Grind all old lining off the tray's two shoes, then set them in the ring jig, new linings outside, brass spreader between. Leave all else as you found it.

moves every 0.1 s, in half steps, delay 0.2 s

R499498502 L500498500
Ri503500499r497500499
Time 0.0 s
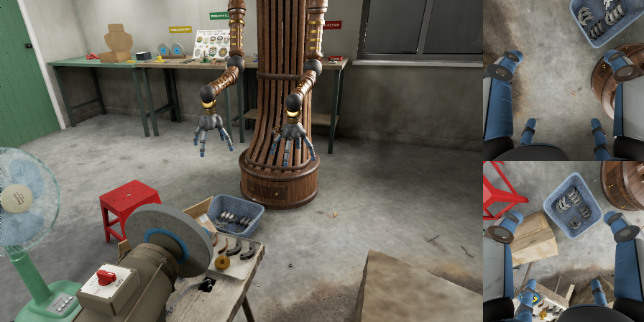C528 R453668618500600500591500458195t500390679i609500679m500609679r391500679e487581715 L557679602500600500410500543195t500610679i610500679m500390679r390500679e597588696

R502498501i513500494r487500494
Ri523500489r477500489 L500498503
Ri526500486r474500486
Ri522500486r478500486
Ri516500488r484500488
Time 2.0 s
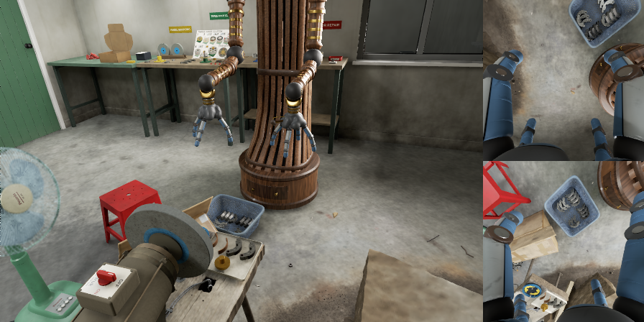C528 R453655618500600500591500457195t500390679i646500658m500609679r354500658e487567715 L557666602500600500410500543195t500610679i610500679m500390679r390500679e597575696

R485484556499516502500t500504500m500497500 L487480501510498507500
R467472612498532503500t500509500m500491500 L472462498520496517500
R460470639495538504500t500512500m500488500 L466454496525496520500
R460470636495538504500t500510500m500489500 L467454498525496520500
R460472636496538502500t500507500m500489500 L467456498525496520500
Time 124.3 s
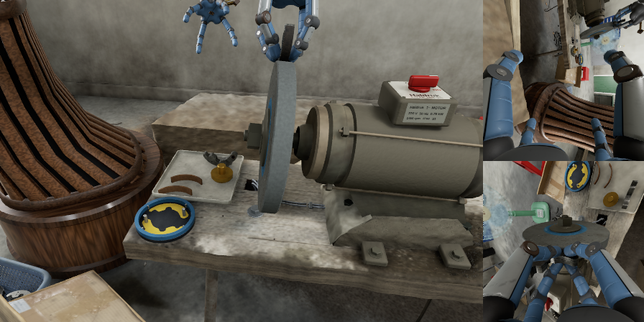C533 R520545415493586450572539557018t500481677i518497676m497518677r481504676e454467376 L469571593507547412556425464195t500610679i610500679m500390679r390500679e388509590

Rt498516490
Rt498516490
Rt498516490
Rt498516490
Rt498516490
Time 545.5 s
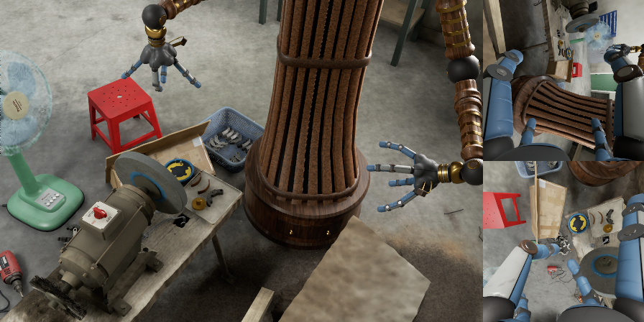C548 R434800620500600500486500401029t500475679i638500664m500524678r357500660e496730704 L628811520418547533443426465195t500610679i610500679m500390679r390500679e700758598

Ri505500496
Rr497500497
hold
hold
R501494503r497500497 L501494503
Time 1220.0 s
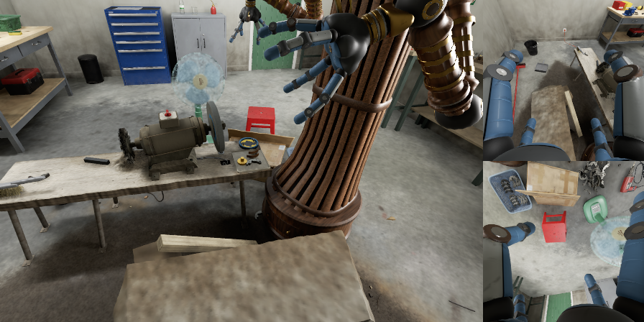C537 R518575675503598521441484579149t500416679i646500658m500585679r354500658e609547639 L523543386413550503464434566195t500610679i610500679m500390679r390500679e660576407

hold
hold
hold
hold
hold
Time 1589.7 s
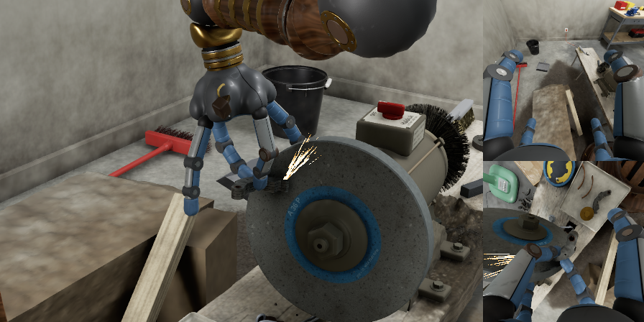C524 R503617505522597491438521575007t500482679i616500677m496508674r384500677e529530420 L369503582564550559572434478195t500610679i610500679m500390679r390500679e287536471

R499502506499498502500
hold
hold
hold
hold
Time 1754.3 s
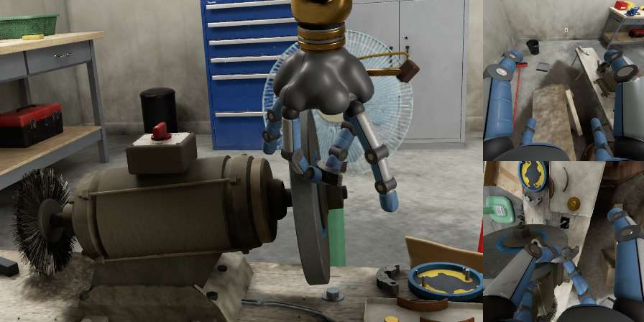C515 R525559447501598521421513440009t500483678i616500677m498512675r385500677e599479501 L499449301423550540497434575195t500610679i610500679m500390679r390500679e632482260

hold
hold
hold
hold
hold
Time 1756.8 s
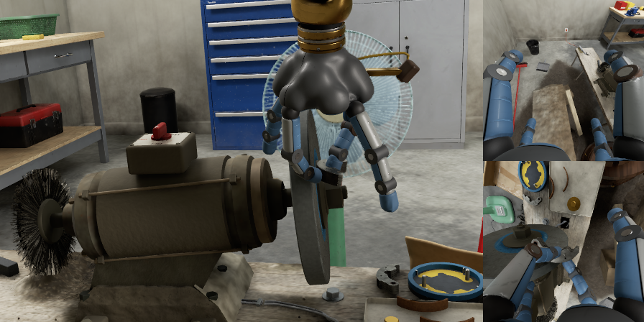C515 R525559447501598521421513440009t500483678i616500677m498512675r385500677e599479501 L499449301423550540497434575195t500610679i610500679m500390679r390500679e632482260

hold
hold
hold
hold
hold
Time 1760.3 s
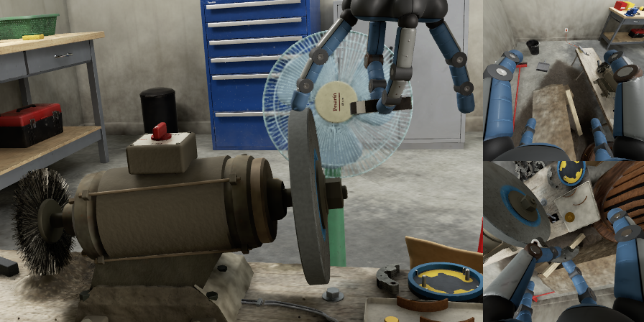C515 R546536445490600502508503400009t500483678i616500677m498512675r385500677e612457526 L499449301423550540497434575195t500610679i610500679m500390679r390500679e632482260

hold
hold
hold
hold
hold
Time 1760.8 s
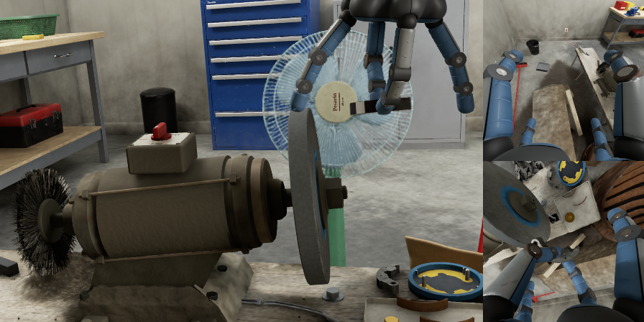C515 R546536445490600502508503400009t500483678i616500677m498512675r385500677e612457526 L499449301423550540497434575195t500610679i610500679m500390679r390500679e632482260

hold
hold
hold
hold
hold
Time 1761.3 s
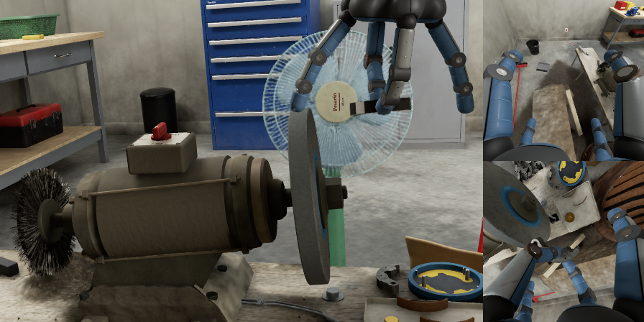C515 R546536445490600502508503400009t500483678i616500677m498512675r385500677e612457526 L499449301423550540497434575195t500610679i610500679m500390679r390500679e632482260

hold
hold
hold
hold
hold
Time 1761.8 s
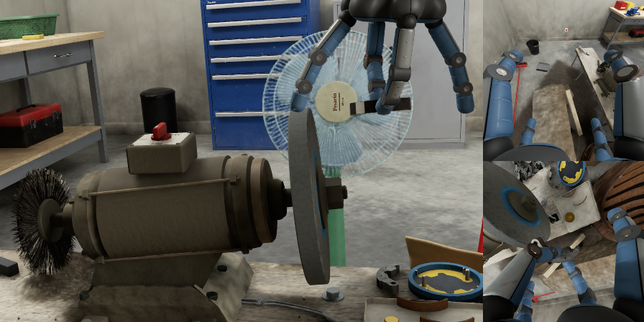C515 R546536445490600502508503400009t500483678i616500677m498512675r385500677e612457526 L499449301423550540497434575195t500610679i610500679m500390679r390500679e632482260

hold
hold
hold
hold
hold
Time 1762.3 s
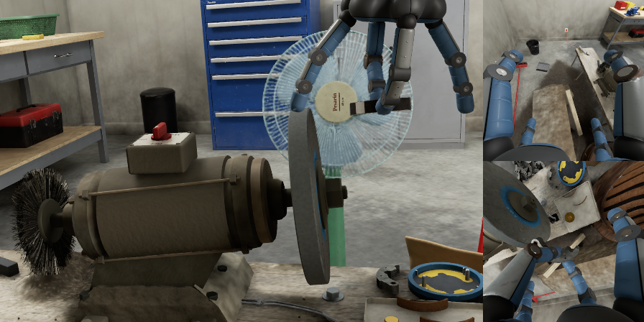C515 R546536445490600502508503400009t500483678i616500677m498512675r385500677e612457526 L499449301423550540497434575195t500610679i610500679m500390679r390500679e632482260

hold
hold
hold
hold
hold
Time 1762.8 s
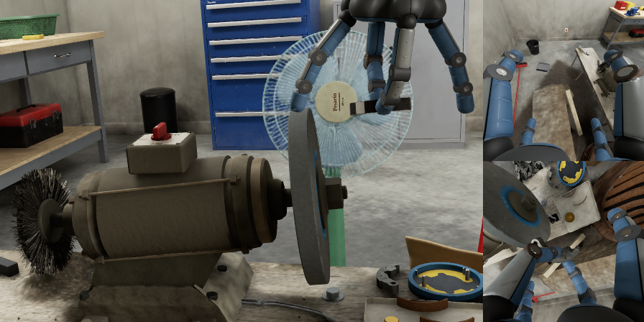C515 R546536445490600502508503400009t500483678i616500677m498512675r385500677e612457526 L499449301423550540497434575195t500610679i610500679m500390679r390500679e632482260

hold
Rt500521487m503479486
hold
hold
hold
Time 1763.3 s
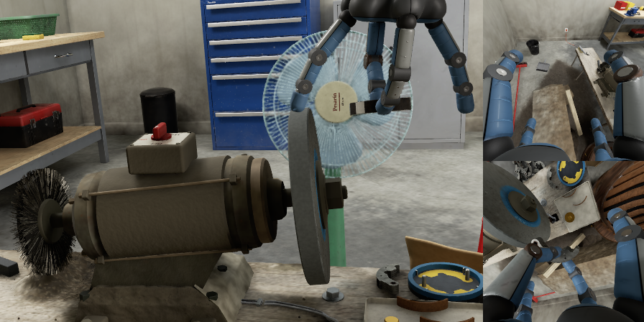C515 R546536445490600502508503400009t500484678i616500677m498512675r385500677e612457526 L499449301423550540497434575195t500610679i610500679m500390679r390500679e632482260

hold
hold
hold
hold
hold
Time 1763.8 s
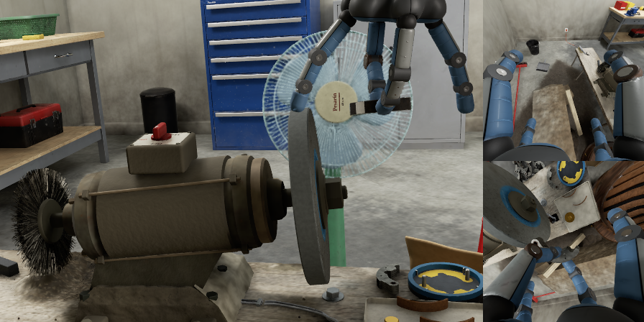C515 R546536445490600502508503400009t500484678i616500677m498512675r385500677e612457526 L499449301423550540497434575195t500610679i610500679m500390679r390500679e632482260

hold
hold
hold
hold
hold
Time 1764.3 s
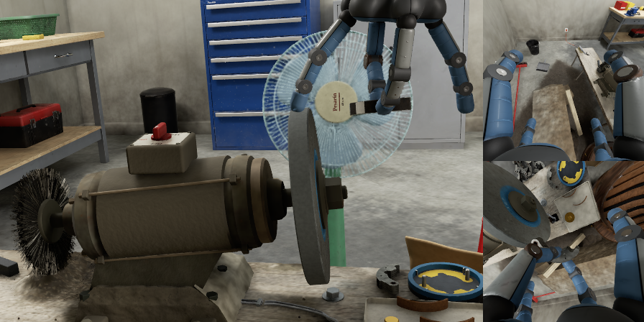C515 R546536445490600502508503400009t500484678i616500677m498512675r385500677e612457526 L499449301423550540497434575195t500610679i610500679m500390679r390500679e632482260

hold
hold
hold
hold
hold
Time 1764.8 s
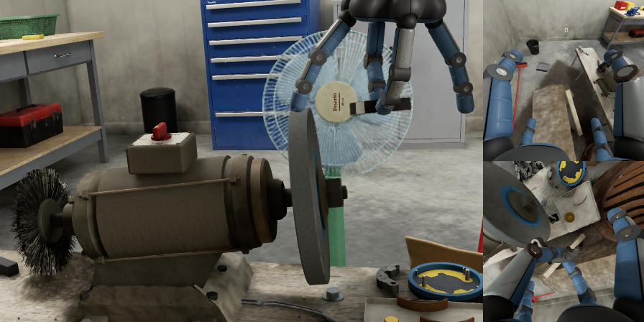C515 R546536445490600502508503400009t500484678i616500677m498512675r385500677e612457526 L499449301423550540497434575195t500610679i610500679m500390679r390500679e632482260

hold
hold
hold
R461494515501528487500
R425488533503556473500
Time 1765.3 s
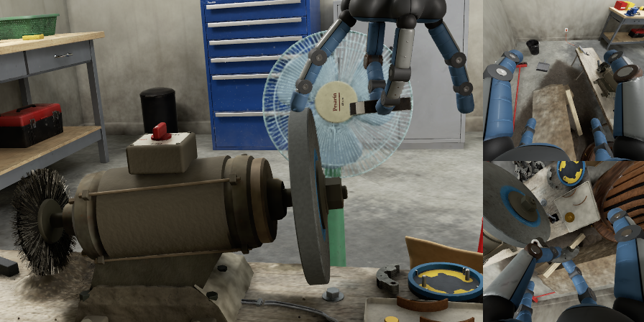C515 R546536445492600502506503400009t500484678i616500677m498513675r385500677e612457526 L499449301423550540497434575195t500610679i610500679m500390679r390500679e632482260

R406486541506564467500e442558445
R405488545509560470500e425536457
R407494558506536476500e418486499
R410500569501510484500e430458525
R410504577494492492500e450456530
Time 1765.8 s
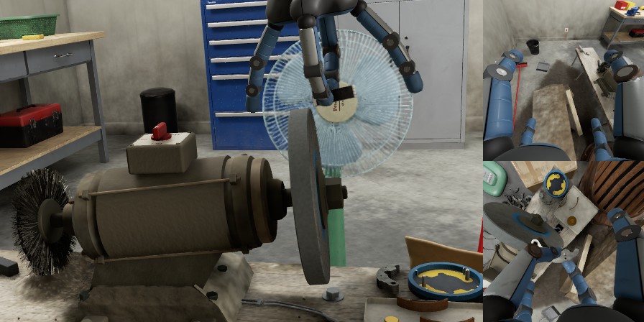C515 R525533457518598504463511408009t500484678i616500677m498513675r385500677e594467515 L499449301423550540496434575195t500610679i610500679m500390679r390500679e632482260

R413508577490482496500
R414508579489480497500
R419510577489480497500e465476508
R427518569490480499500e467484499
R439524555492484500500
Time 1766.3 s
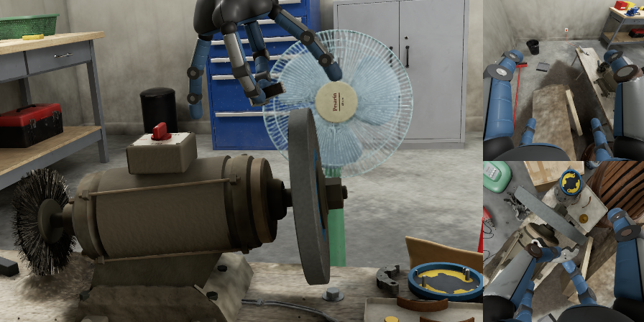C515 R502534478526597498476504403009t500484678i616500677m498513675r385500677e578457519 L499449301423550540497434575195t500610679i610500679m500390679r390500679e632482260

R464532532496490502500
R486538509
R487526493
R477510489
R469502492
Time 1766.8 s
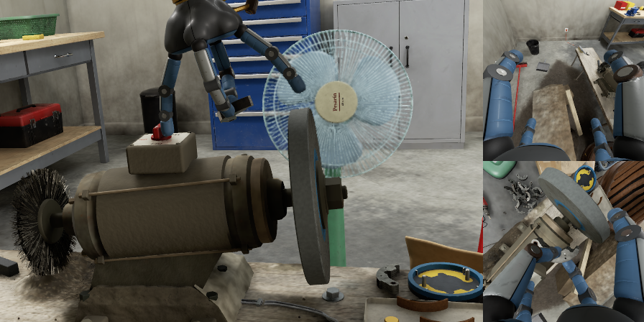C515 R492542485526596495483499401009t500484678i616500677m498513675r386500677e571456517 L499449301423550540497434575195t500610679i610500679m500390679r390500679e632482260

R466500498
R466500507
R468502514
R474500516
R482492516
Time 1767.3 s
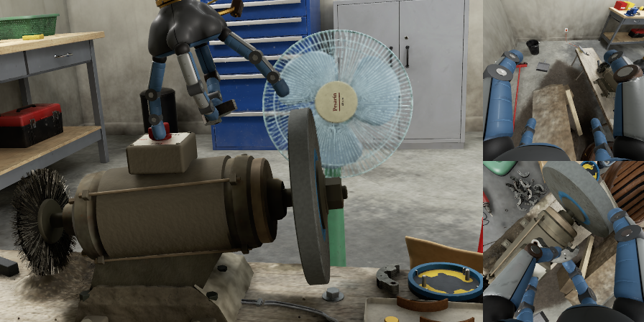C515 R485542486526596495484499401009t500484678i616500677m498513675r393501680e564454515 L499449301423550540497434575195t500610679i610500679m500390679r390500679e632482260

R492474514
R502460513
R512472531
R520494552
R512502539
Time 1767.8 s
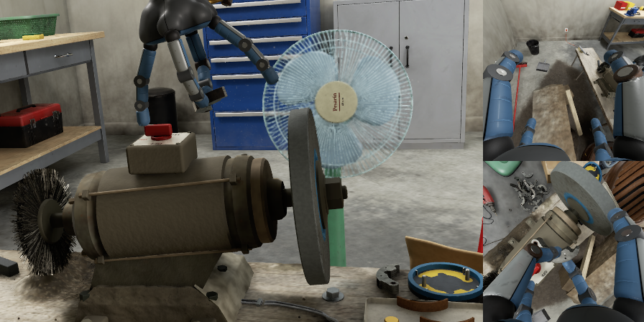C515 R484536494526597496484500401009t500484678i616500677m498513675r385500677e565450518 L499449301423550540497434575195t500610679i610500679m500390679r390500679e632482260

R503502514
hold
hold
hold
hold
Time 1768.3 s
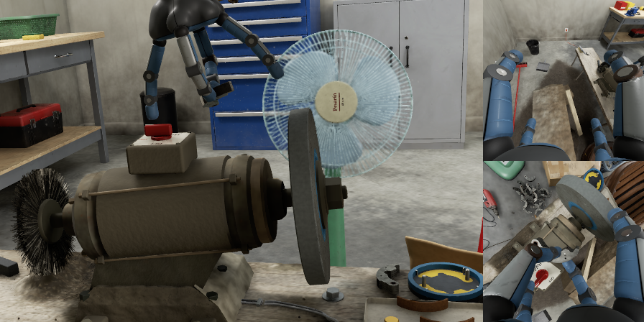C515 R486536497526597495484500401009t500484678i616500677m498513675r385500677e567450520 L499449301423550540497434575195t500610679i610500679m500390679r390500679e632482260

hold
hold
hold
hold
hold
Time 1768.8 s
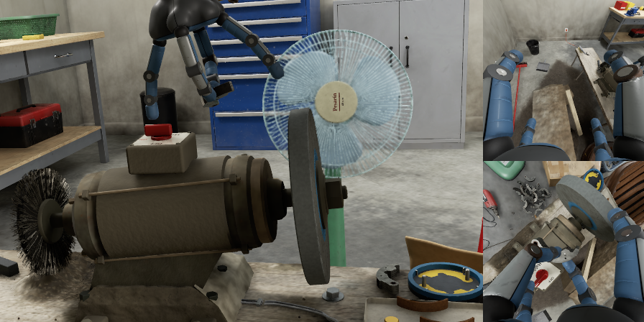C515 R486536497526597495484500401009t500484678i616500677m498513675r385500677e567450520 L499449301423550540497434575195t500610679i610500679m500390679r390500679e632482260

hold
hold
hold
R500504497
R500518497
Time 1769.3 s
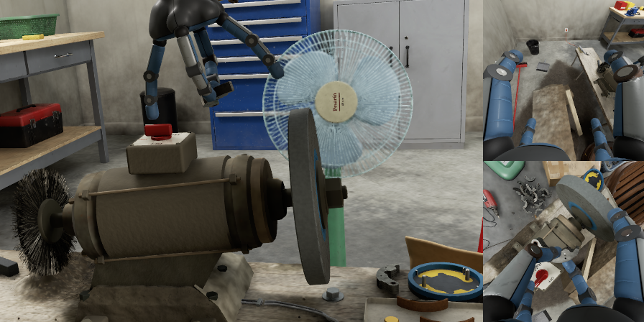C515 R486536497526597495484500401009t500484678i616500677m498513675r385500677e567450520 L499449301423550540497434575195t500610679i610500679m500390679r390500679e632482260

R497532497
R493530493
R487518488
R485508481
R485502475
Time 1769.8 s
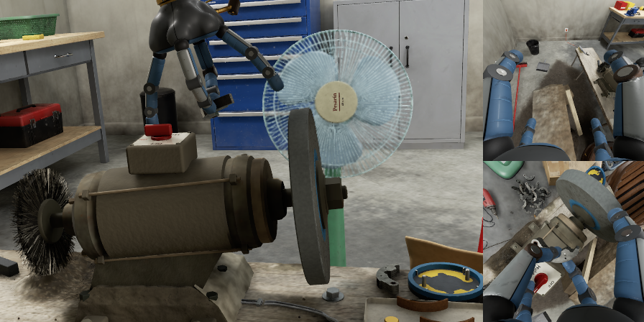C515 R485542496526596495484500401009t500484678i616500677m498513675r385499677e565451517 L499449301423550540497434575195t500610679i610500679m500390679r390500679e632482260

R488500469
R493500466
R500500465
R506500462
R508498466
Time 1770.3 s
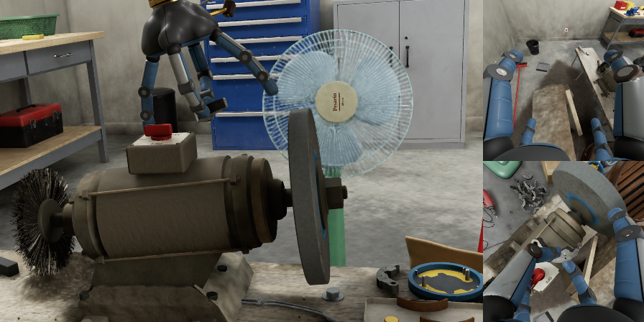C515 R483542491526596496480501402009t500484678i616500677m498513675r385489677e563452515 L499449301423550540497434575195t500610679i610500679m500390679r390500679e632482260

R508490477
R504470490
R497454503
R496466504
hold
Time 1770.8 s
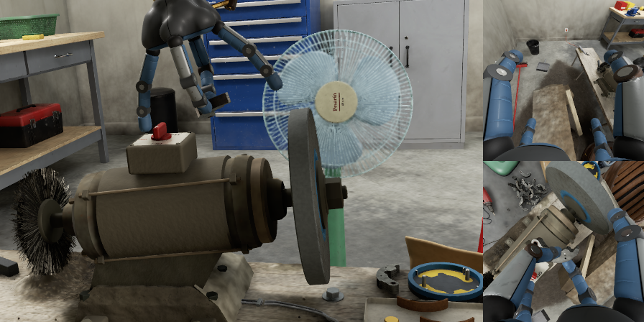C515 R484536487525597496483500401009t500484678i616500677m498513675r385500677e564451517 L500449301423550540497434575195t500610679i610500679m500390679r390500679e632482260

hold
hold
hold
hold
R539498465504508501500e540524505
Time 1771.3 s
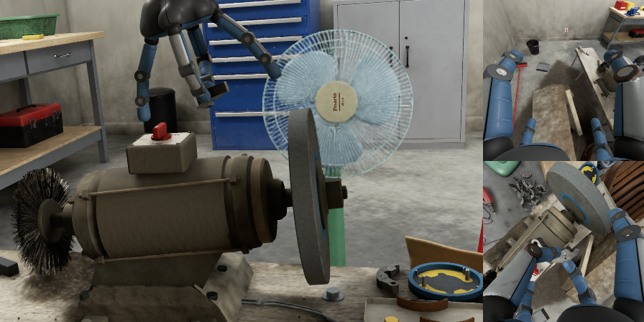C515 R484534487526597495484500401009t500484678i616500677m498513675r385500677e564450517 L499449301423550540497434575195t500610679i610500679m500390679r390500679e632482260

R580496433511516503500e572542505
R597494418513518504500
R595492420513520504500
R595496420511520503500
R594498418511520503500
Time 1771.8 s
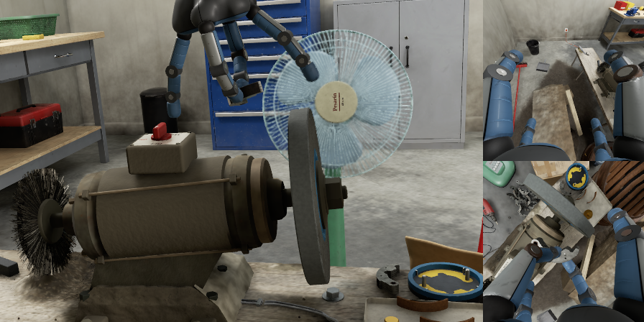C515 R503533472522598501471507405009t500484678i616500677m498513675r385500677e579460517 L500449301423550540497434575195t500610679i610500679m500390679r390500679e632482260

R590502417513524501500e542514502
R584510417514530500500e525514496
R557532422520540497500e498522479
R526552429525550496500e471530458
R505564436528554496500e467540439
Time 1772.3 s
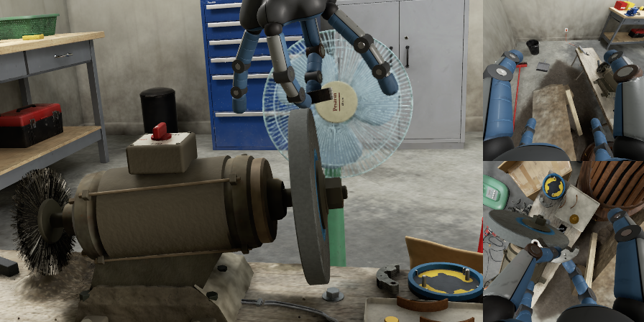C515 R525535451520598509446518418009t500484678i616500677m498513675r385500677e587467513 L500449301423550540497434575195t500610679i610500679m500390679r390500679e632482260

R500564442527550498500
R499538463517530500500
R500512486
hold
hold
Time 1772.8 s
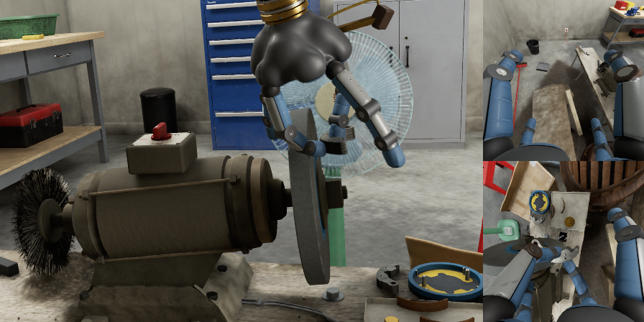C515 R526547440527595518423532445009t500484678i616500677m498513675r385500677e580476499 L499449301423550540497434575195t500610679i610500679m500390679r390500679e632482260

hold
hold
hold
R496502499
hold
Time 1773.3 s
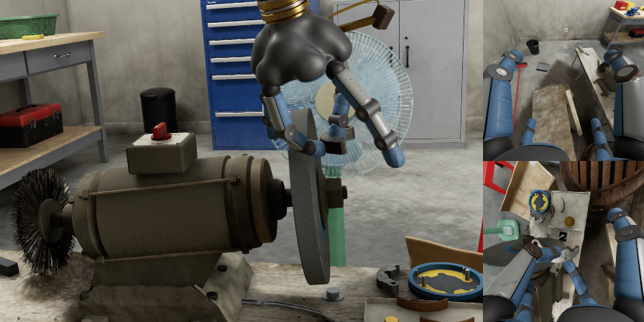C515 R526547440526595518423532445009t500484678i616500677m498513675r385500677e580476499 L499449301423550540497434575195t500610679i610500679m500390679r390500679e632482260

hold
hold
hold
hold
hold
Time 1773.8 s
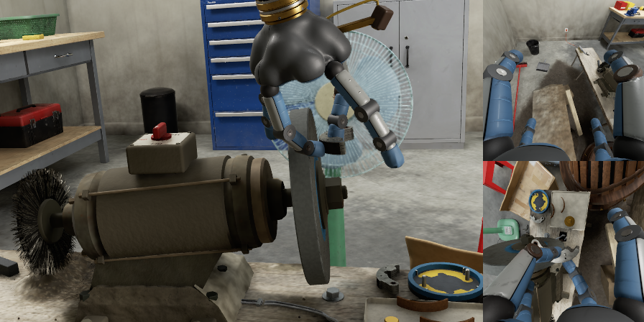C515 R526547440526595518423532445009t500484678i616500677m498513675r385500677e580476499 L499449301423550540497434575195t500610679i610500679m500390679r390500679e632482260

hold
hold
R498510523499502499500
R496518548
R495522558497500500500
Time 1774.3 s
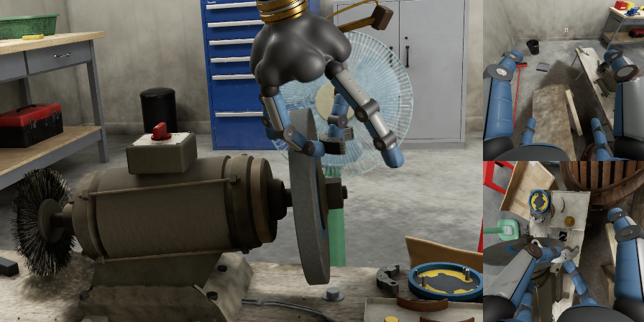C515 R526548442527595518423532445009t500484678i616500677m498513675r385500677e581476500 L499449301423550540497434575195t500610679i610500679m500390679r390500679e632482260

R496522551496500499500
R495522537
R495518523
R497510509
R499504501
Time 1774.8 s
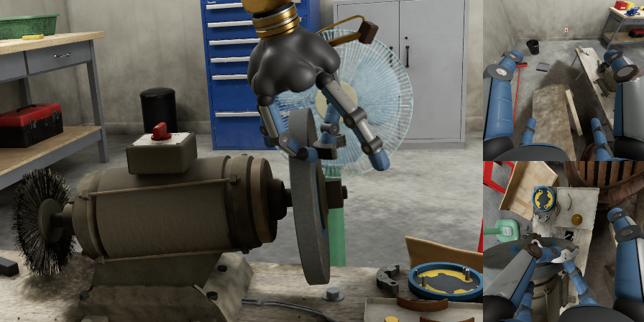C515 R525553454527595515423531445009t500484678i616500677m498513675r385500677e586473505 L499449301423550540497434575195t500610679i610500679m500390679r390500679e632482260

hold
hold
hold
hold
hold
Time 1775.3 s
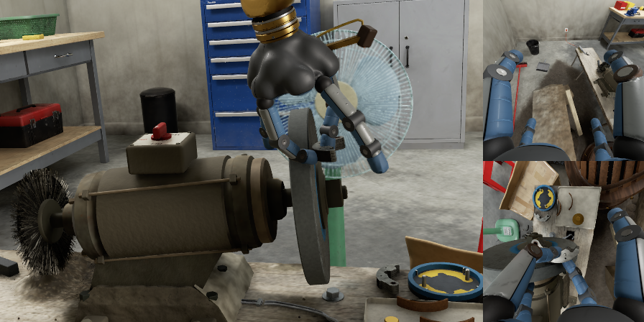C515 R525554455527595515423531445009t500484678i616500677m498513675r385500677e586473506 L499449301423550540497434575195t500610679i610500679m500390679r390500679e632482260

hold
hold
hold
hold
hold
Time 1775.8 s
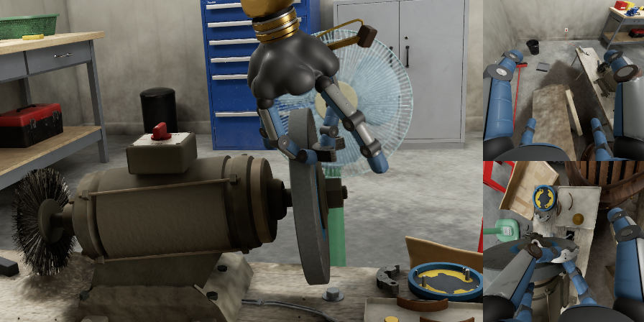C515 R525554455527595515423531445009t500484678i616500677m498513675r385500677e586473506 L499449301423550540497434575195t500610679i610500679m500390679r390500679e632482260

hold
R493500499500500497500
R487502499500500494500
R487502499
R493502499
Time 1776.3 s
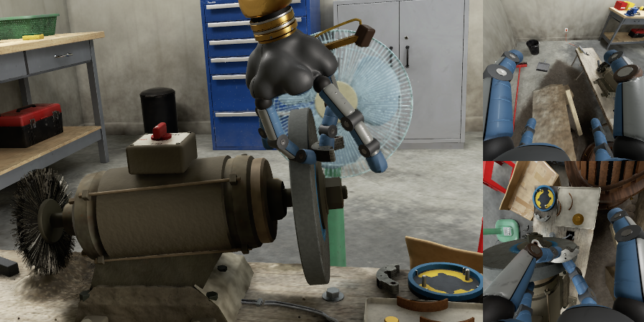C515 R524554455529595515423532445009t500484678i616500677m498513675r385500677e584473505 L499449301423550540497434575195t500610679i610500679m500390679r390500679e632482260

R503508489m508487493
hold
hold
hold
hold
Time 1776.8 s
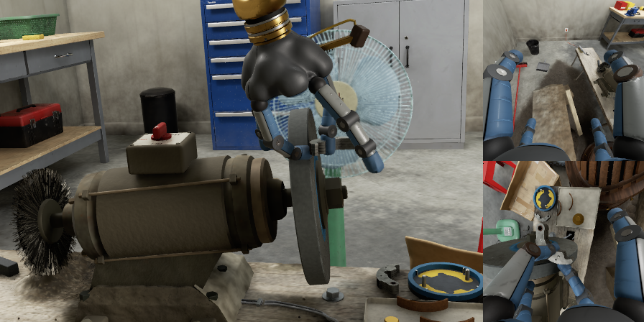C515 R523554455529594515423533445011t500476682i616500677m490507670r385500677e584473505 L499449301423550540497434575195t500610679i610500679m500390679r390500679e632482260

hold
R504500498500500503500
R510500495502500504500m511485491
R508492488
R504484479501500501500
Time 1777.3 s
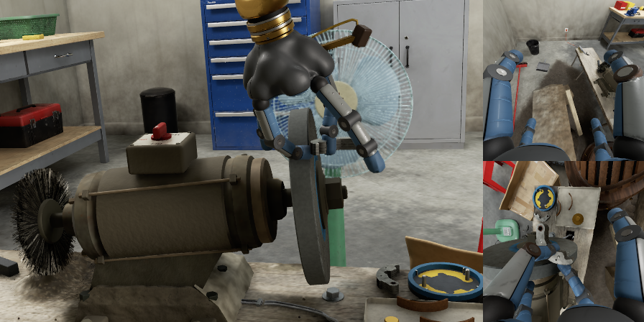C515 R524554455527595515423531445011t500476682i616500677m490507670r385500677e586473505 L499449301423550540497434575195t500610679i610500679m500390679r390500679e632482260

R500488483
R498496493
hold
hold
hold
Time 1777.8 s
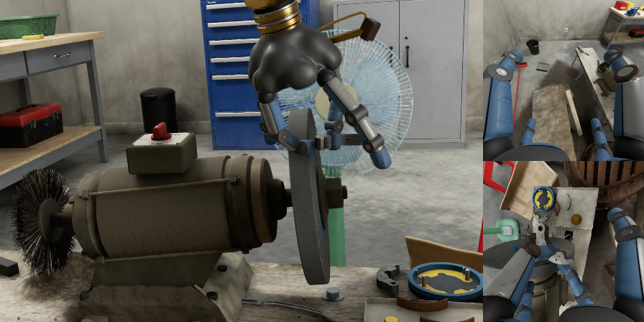C515 R525551452527595516423531445011t500476682i616500677m490507670r385500677e586474505 L499449301423550540497434575195t500610679i610500679m500390679r390500679e632482260

hold
hold
hold
R507466484
R518434473499494501500e501480525
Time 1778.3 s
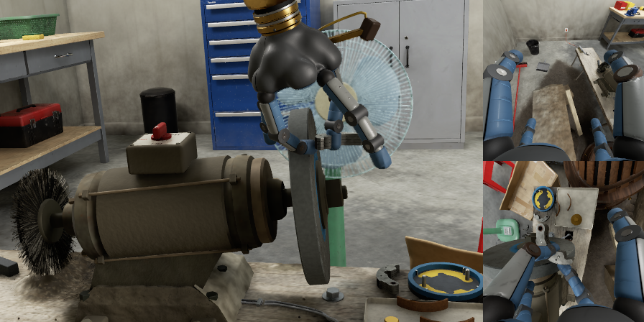C515 R525551452527595516423531445011t500476682i616500677m490507670r385500677e586474505 L499449301423550540497434575195t500610679i610500679m500390679r390500679e632482260

R530438474490470505500e510460551
R543460480480446509500e529448569
R548478487478432512500e540440577
R546486492479426513500e540432577
R546490492483424515500e562450559
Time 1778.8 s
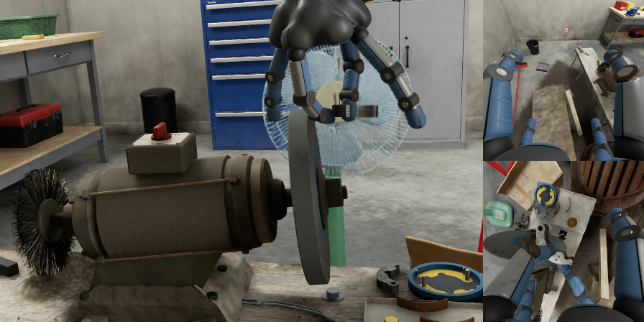C515 R534538447514598512445518419011t500476682i616500677m490507670r385500677e589464517 L499449301423550540497434575195t500610679i610500679m500390679r390500679e632482260

R546492492486426517500e601482535
R545492490489426517500e625498519
R542492490493432519500e622494511
R525496494497458511500e582492509
R507500496
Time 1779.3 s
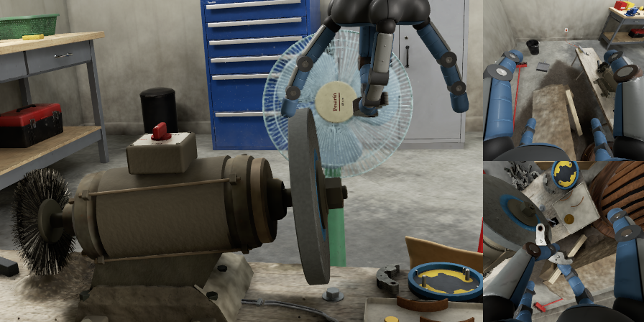C515 R545536445492600502509503400011t500476682i616500677m490507670r385500677e612459524 L500449301423550540497434575195t500610679i610500679m500390679r390500679e632482260

R497502497
hold
Rt500528483m512484490
R500500497500500500500
hold
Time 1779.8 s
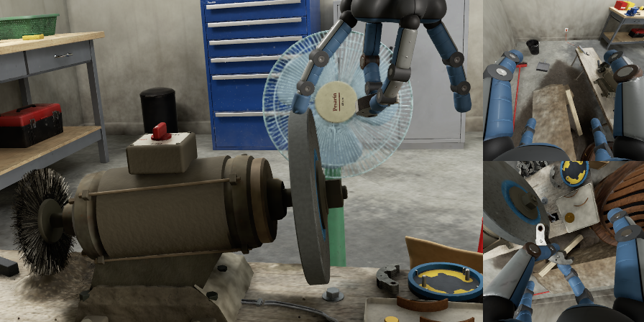C515 R546536445491600501515503401011t500476682i616500677m490507670r385500677e615459524 L499449301423550540497434575195t500610679i610500679m500390679r390500679e632482260

hold
hold
hold
hold
hold
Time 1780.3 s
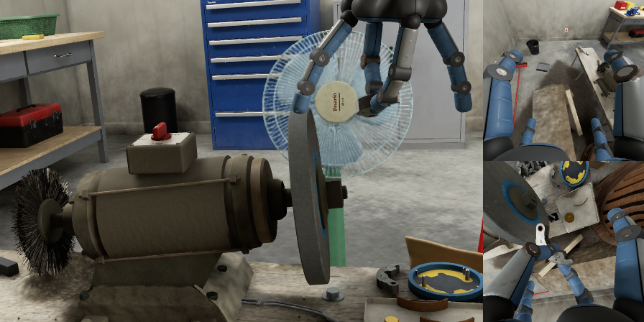C515 R546536445491600501515503401011t500476682i616500677m490507670r385500677e615459524 L499449301423550540497434575195t500610679i610500679m500390679r390500679e632482260

hold
hold
hold
hold
hold
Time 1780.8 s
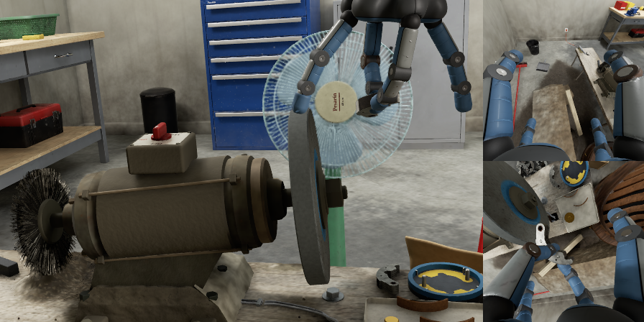C515 R546536445491600501515503401011t500476682i616500677m490507670r385500677e615459524 L499449301423550540497434575195t500610679i610500679m500390679r390500679e632482260

hold
hold
hold
hold
hold
